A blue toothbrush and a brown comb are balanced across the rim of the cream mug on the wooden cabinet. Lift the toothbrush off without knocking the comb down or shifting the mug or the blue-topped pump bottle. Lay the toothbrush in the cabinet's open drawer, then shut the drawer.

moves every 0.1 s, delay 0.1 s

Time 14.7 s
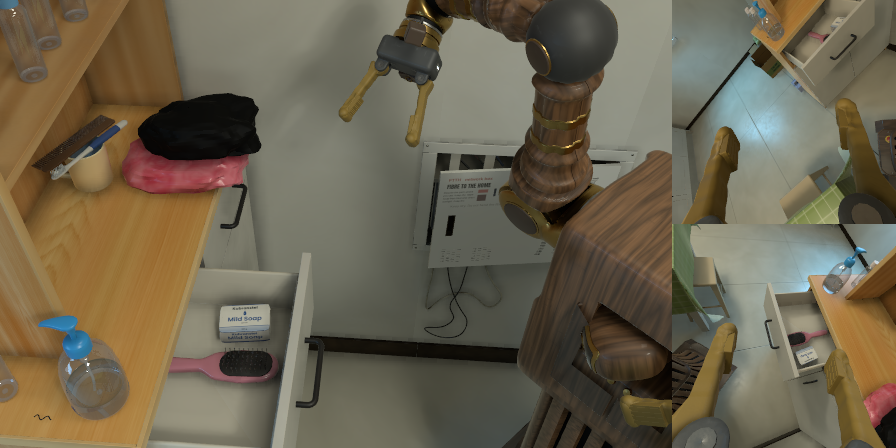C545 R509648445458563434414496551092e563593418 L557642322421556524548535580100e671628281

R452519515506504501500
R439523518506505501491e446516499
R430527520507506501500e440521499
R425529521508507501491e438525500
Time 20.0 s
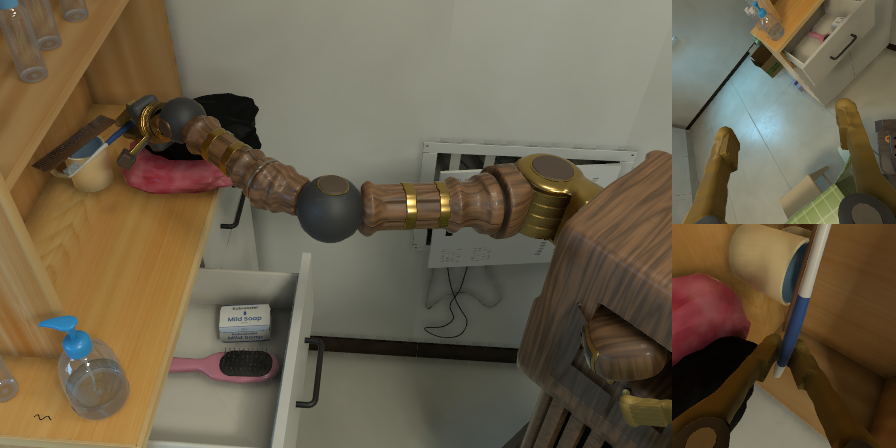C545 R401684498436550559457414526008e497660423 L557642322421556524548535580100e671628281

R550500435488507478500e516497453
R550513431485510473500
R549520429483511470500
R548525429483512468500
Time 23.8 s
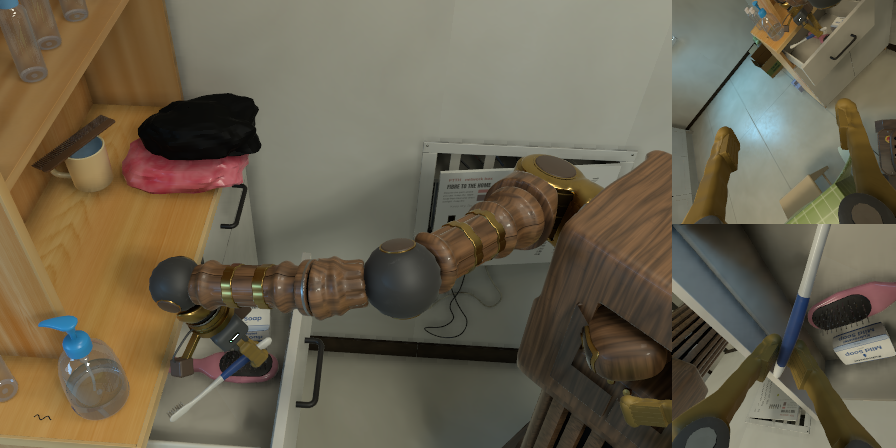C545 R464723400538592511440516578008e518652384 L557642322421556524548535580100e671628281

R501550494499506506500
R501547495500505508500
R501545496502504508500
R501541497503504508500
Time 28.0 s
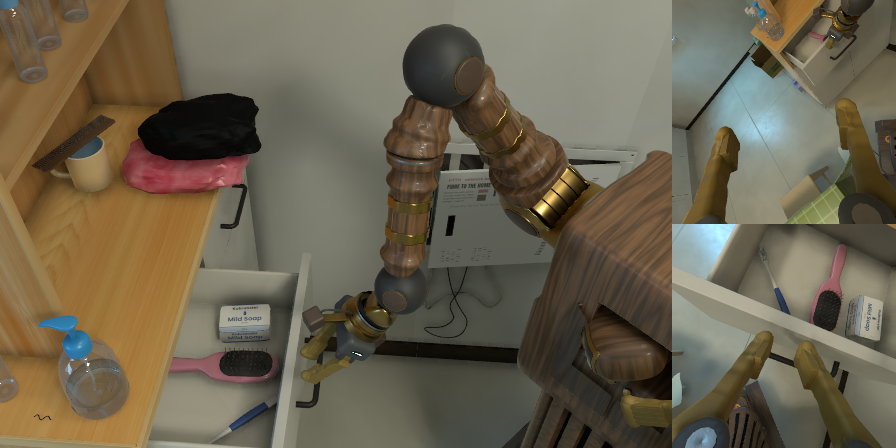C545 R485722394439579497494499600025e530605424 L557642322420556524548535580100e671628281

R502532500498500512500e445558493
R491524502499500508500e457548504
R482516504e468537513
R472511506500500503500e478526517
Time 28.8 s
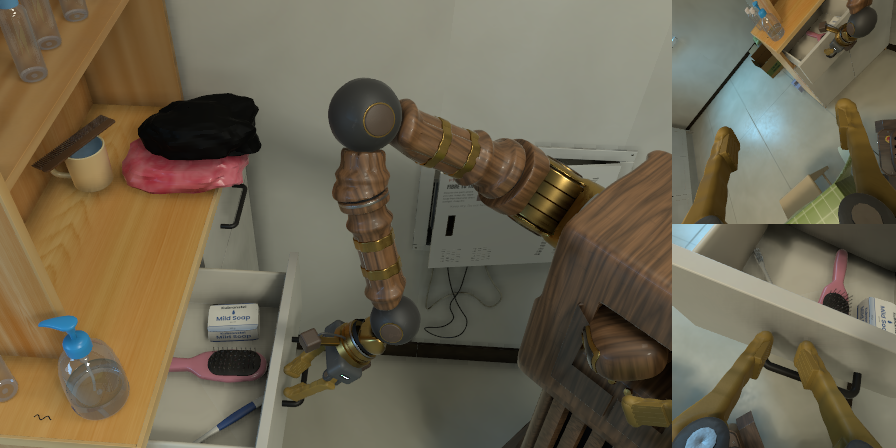C545 R474734396428569496494500600025e508626431 L557642322420556524548535580100e671628281

R434512525500500509500
R434512525500500509500
R436511524500499509500
R442508520e486532514
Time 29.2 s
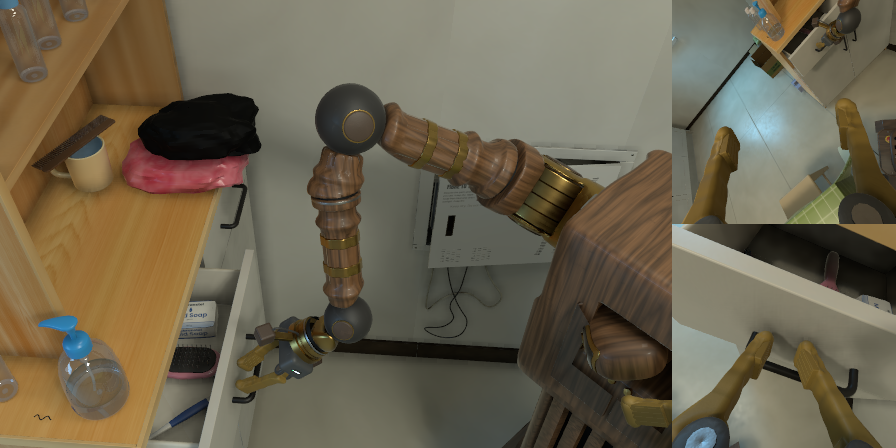C545 R454738402422563496495500600025e504633437 L557642322420556524548535580100e671628281

R452505515e489527510
R464505513
R474505512501500500500 L500499503
R482505510
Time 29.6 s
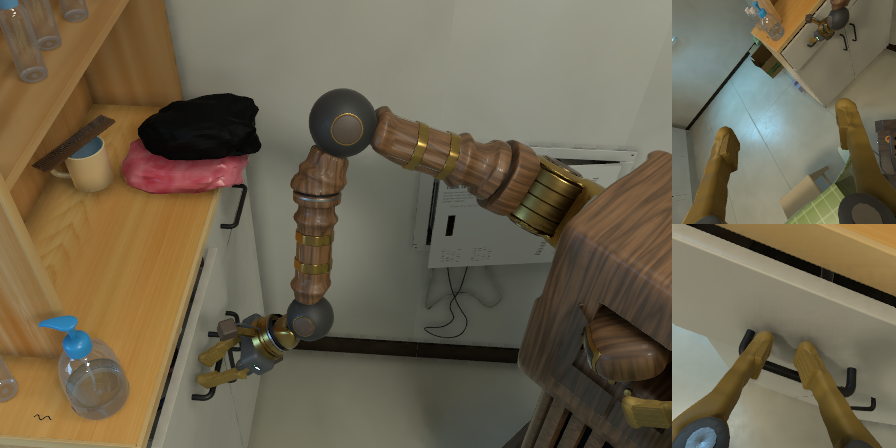C545 R439738404419558494494501600025e501639443 L557642321420556524548535580100e671628281

R488505509
R491505508
R495505507
R500505506
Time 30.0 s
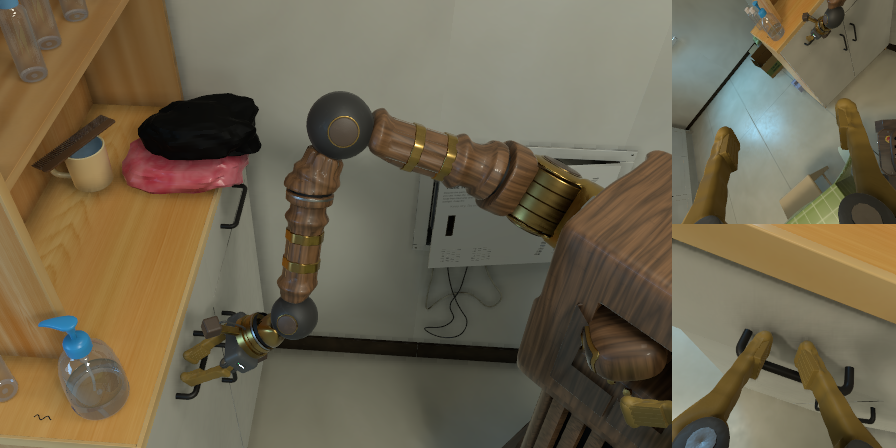C545 R433738405418557495494501600026e500640444 L557642322421556524548535580100e671628281

R503505505
R502505505
R501505505
hold
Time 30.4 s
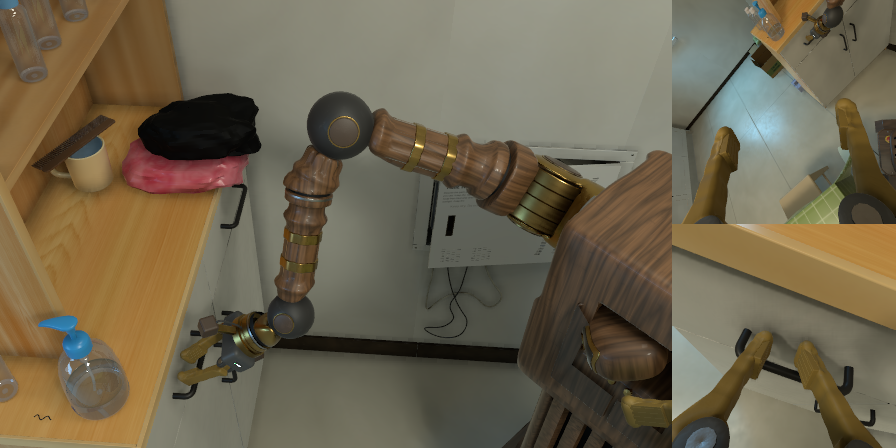C545 R432738406418558495494501600025e500641444 L557642322420556524548535580100e671628281

R501505504
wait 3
R505501504501500499503
R511497504501500499517
R522488503
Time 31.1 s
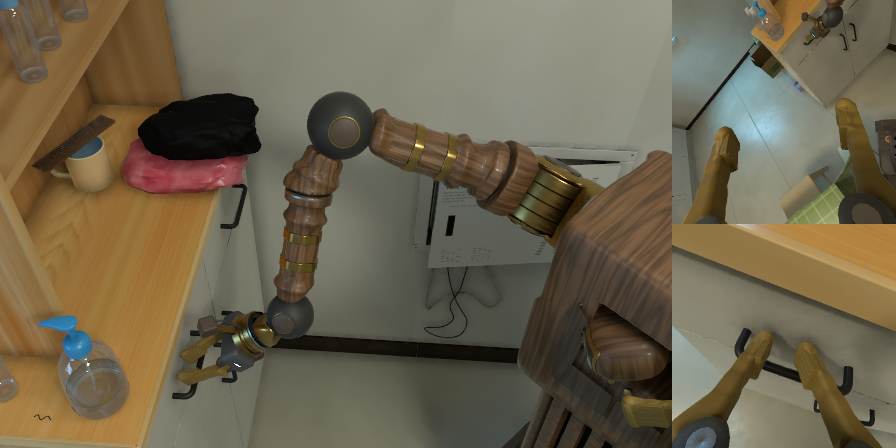C545 R432738406418558495495501600026e500641444 L557642322420556524548535580100e671628281

R534480501501499498540
R547475498e511476494
R553472498500499499540e512475493
R554476499
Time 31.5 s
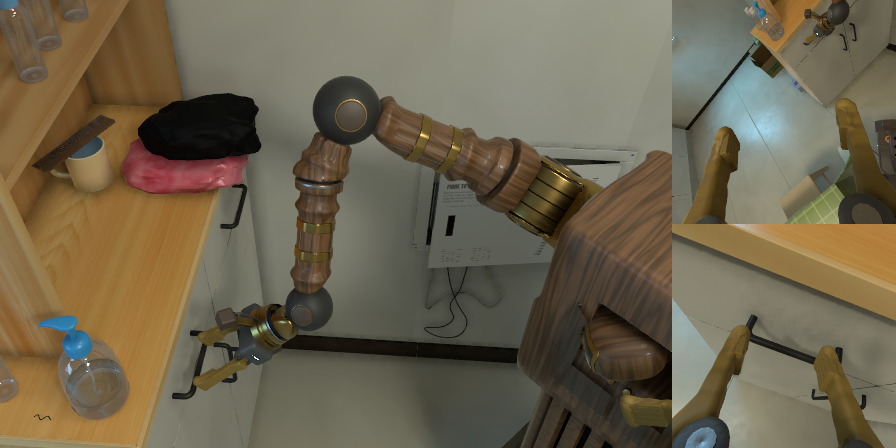C545 R442733406419559495494500600076e503636446 L557642322421556524549535580100e671628281

R553479499500500500516
R543484500
R532488500
R519492501
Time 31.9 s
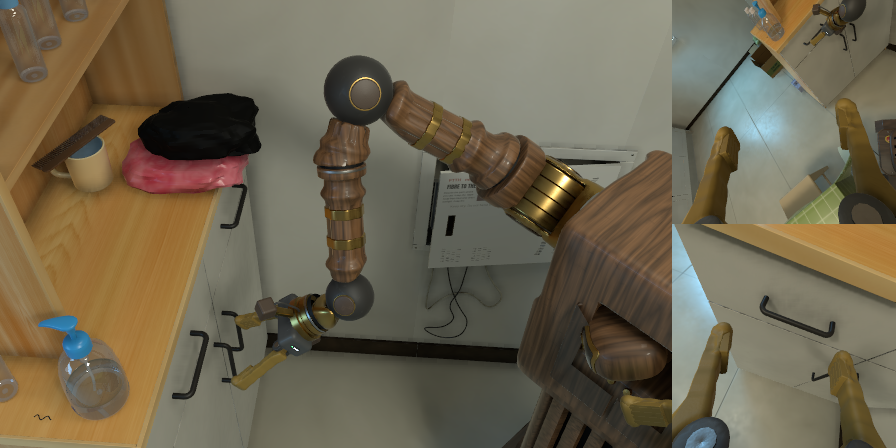C545 R456727405419559495494500600100e507629447 L557642322421556524549535580100e671628281

hold
hold
hold
hold
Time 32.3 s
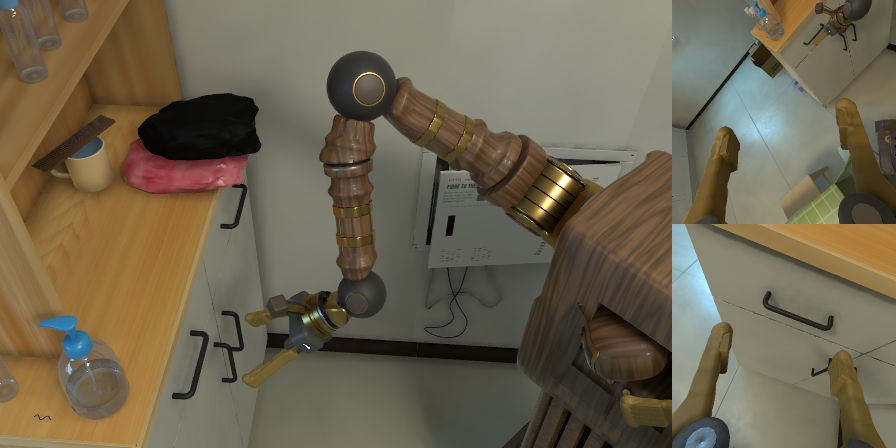C545 R460726405419559495494500600100e508627447 L557642322421556524549535580100e671628281

hold
hold
hold
hold
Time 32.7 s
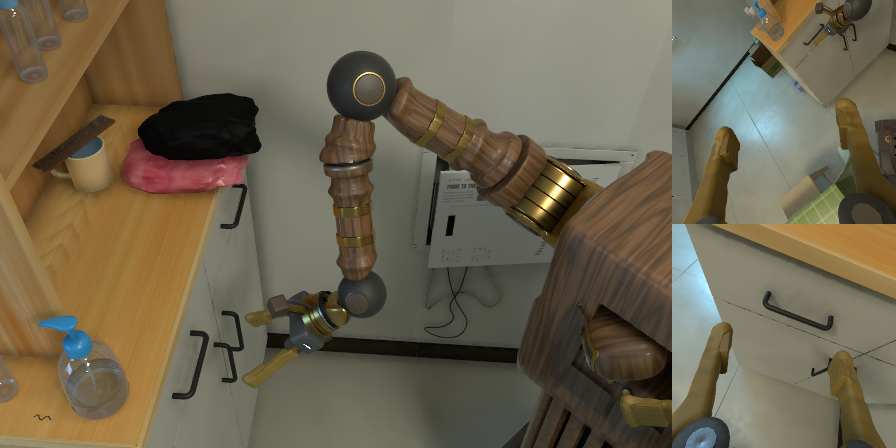C545 R460726405419559495494500600100e508627447 L557642322421556524549535580100e671628281

hold
hold
hold
hold
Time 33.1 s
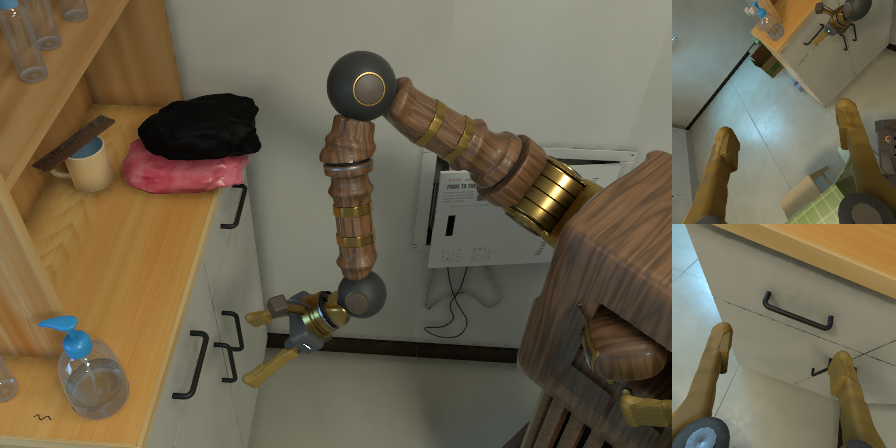C545 R460726405419559495494500600100e508627447 L557642322421556524548535580100e671628281

done
